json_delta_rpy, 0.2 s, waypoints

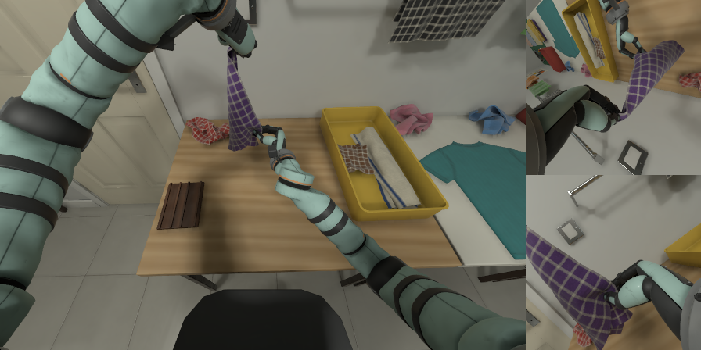R 567 17 186, 57 81 -12, 82 -57 5, 0, tips 13 36 103, 18 43 105, 3 43 104. L 583 62 398, 87 29 -40, -4 85 53, 0, tips 12 -44 100, 18 -47 105, 4 -43 103. Base. Head 0 46. Camera 143 0 550, 59 0 -81, 0 -100 0

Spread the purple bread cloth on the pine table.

{"right": {"position": {"x": 2.0, "y": -11.0, "z": 1.5}, "rotation": {"roll": -3.7, "pitch": 1.5, "yaw": -0.3}, "thumb": {"thumb_x": 4.0, "thumb_y": 29.1, "thumb_z": -17.3}, "index": {"index_x": -2.3, "index_y": -20.4, "index_z": -11.4}, "middle": {"middle_x": 1.3, "middle_y": -8.0, "middle_z": -4.1}}, "left": {"position": {"x": 1.9, "y": 1.9, "z": -4.5}, "rotation": {"roll": -5.4, "pitch": 2.3, "yaw": 4.5}, "thumb": {"thumb_x": 5.0, "thumb_y": -20.0, "thumb_z": -13.7}, "index": {"index_x": -1.4, "index_y": 21.0, "index_z": -11.0}, "middle": {"middle_x": 0.4, "middle_y": 6.1, "middle_z": -3.3}}, "base": {"forward": 0.0, "left": 0.2, "turn_left": 0.0}}
